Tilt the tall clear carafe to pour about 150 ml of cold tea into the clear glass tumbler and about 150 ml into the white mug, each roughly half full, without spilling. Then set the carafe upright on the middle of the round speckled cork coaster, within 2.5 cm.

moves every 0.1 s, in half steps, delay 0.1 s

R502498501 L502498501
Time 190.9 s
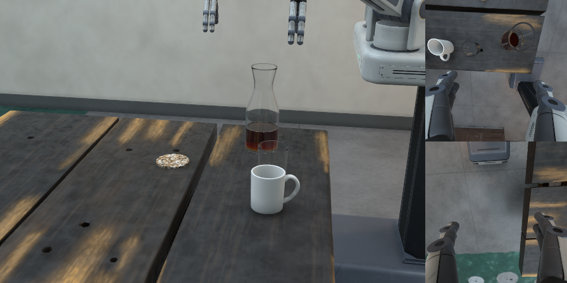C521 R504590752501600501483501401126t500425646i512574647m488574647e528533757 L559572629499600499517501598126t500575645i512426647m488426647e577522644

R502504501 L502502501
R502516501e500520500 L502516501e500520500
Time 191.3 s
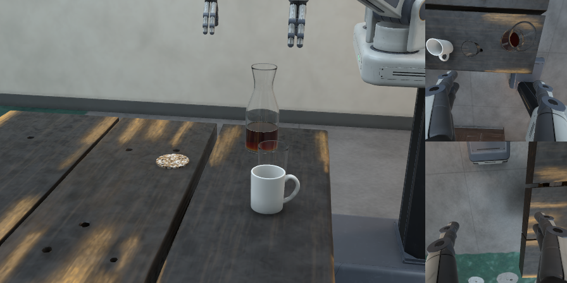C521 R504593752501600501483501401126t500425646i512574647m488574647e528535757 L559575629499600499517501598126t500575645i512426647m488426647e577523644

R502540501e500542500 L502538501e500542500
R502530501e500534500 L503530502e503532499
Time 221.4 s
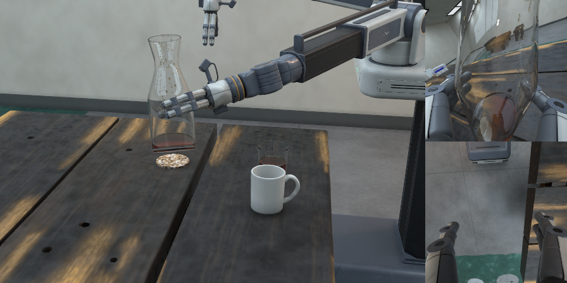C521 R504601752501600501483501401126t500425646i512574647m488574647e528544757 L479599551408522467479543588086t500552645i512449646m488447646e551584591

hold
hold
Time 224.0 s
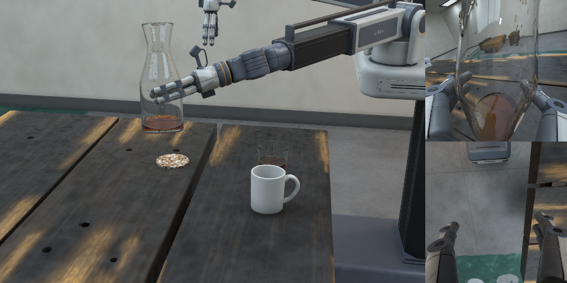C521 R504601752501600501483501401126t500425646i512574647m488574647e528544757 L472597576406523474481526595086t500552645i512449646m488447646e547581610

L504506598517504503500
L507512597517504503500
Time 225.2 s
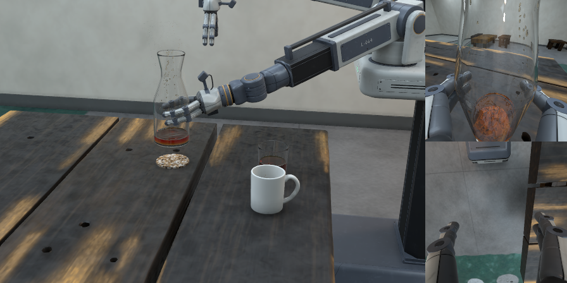C521 R504601752501600501483501401126t500425646i512574647m488574647e528544756 L474628622404524486486501599086t500552645i512449646m488447646e553608644

L503536502501502498500
L503524502
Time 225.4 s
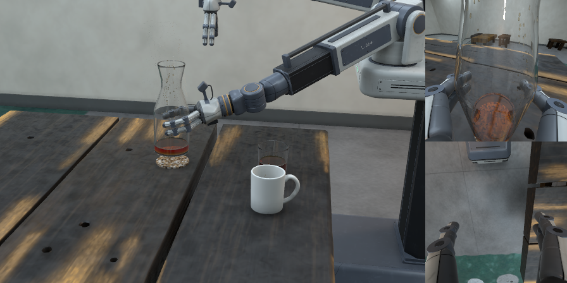C521 R504601752501600501483501401126t500425646i512574647m488574647e528544757 L474634622404524486486501599086t500552645i512449646m488447646e553612644

L503514502
L503510502
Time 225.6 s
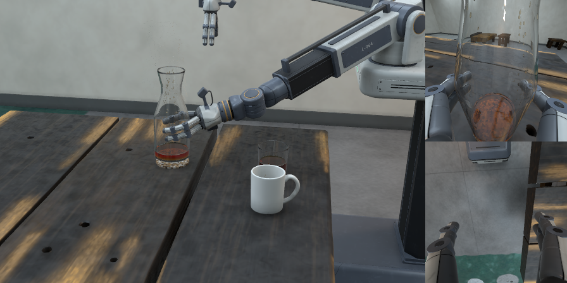C521 R504601752501600501483501401126t500425646i512574647m488574647e528544757 L474636622404524487486501599086t500552645i512449646m488447646e553613643

hold
hold
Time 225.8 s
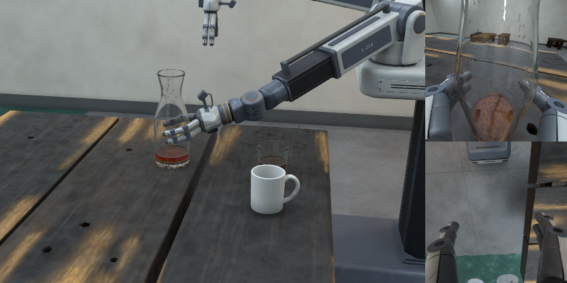C521 R504601752501600501483501401126t500425646i512574647m488574647e528544757 L474638622404524487487501599086t500552645i512449646m488447646e553614643

L503494502
hold
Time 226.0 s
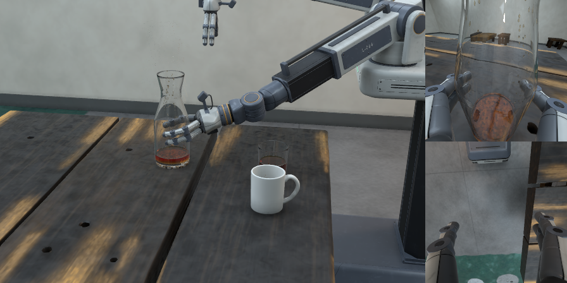C521 R504601752501600501483501401126t500425646i512574647m488574647e528544756 L474638622404524487487501599086t500552645i512449646m488447646e553615643

L503496502t500477499i500516500m500519500
Lt500492500i500505500m500506500
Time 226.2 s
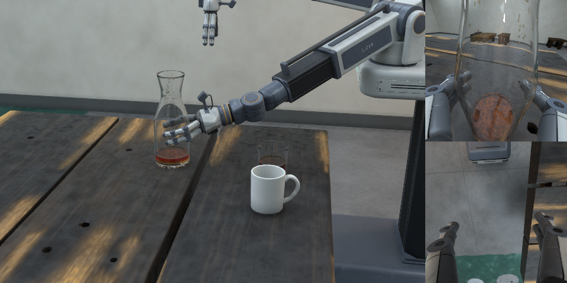C521 R504601752501600501483501401126t500425646i512574647m488574647e528544756 L474638622404524487487501599086t500552645i512449646m488447646e553615643

Lt500501500i500499500m500499500
Lt500502500i500498500m500498500
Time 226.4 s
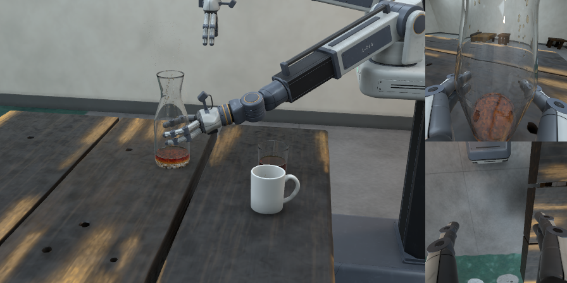C521 R504601752501600501483501401126t500425646i512574647m488574647e528544756 L474638622404524487487501599087t500552645i512449646m488446646e553615643

Lt500503500i500497500m500497500
Lt500504500i500497500m500497500
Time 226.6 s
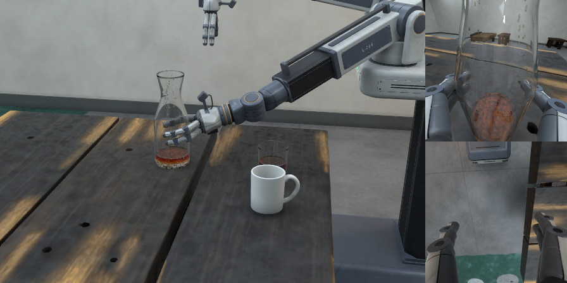C521 R504601752501600501483501401126t500425646i512574647m488574647e528544756 L474638622404524487487501599091t500554645i512447646m488444646e553615643

Lt500512500i500489500m500490500
Lt500518500i500482500m500483500
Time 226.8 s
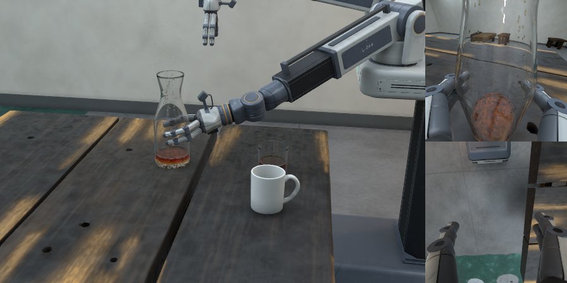C521 R504601752501600501483501401126t500425646i512574647m488574647e528544756 L474638622404524487487500599094t500556645i512445646m488443646e553615643

Lt500516500i500484500m500486500
hold
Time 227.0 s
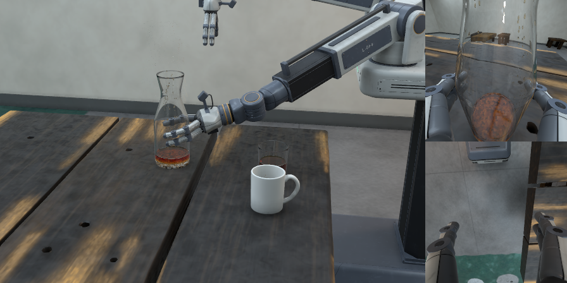C521 R504601752501600501483501401126t500425646i512574647m488574647e528544756 L474638622404524487487501599114t500566645i512435647m488433646e553615643

Lt500504500i500497500
Lt500501500
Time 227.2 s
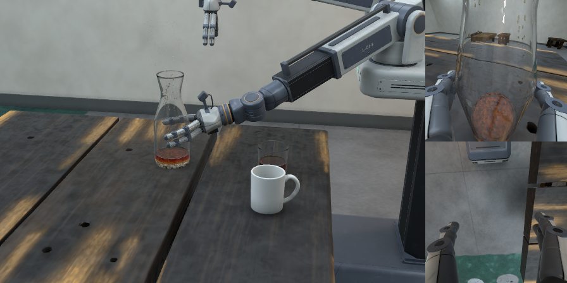C521 R504601752501600501483501401126t500425646i512574647m488574647e528544756 L474638622404524487487501599126t500574645i512427646m488426646e553615643

hold
hold
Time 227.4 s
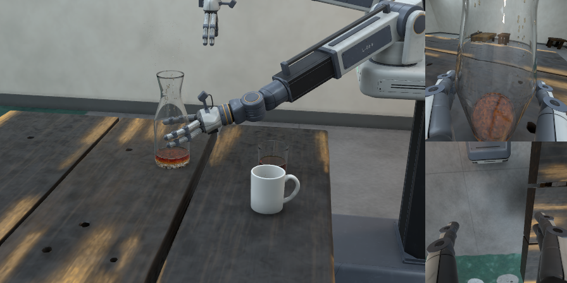C521 R504601752501600501483501401126t500425646i512574647m488574647e528544756 L474638622404525487487501599126t500576645i512426646m488426646e553615643

L503496502499498502500
L517494503
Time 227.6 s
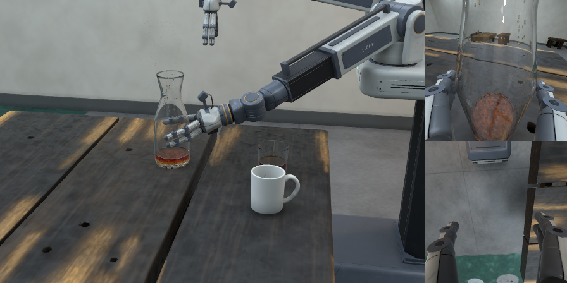C521 R504601752501600501483501401126t500425646i512574647m488574647e528544756 L474638622404525487487501599126t500576645i512426646m488426646e553615643

L535492507501500503500
L556486508500500504500
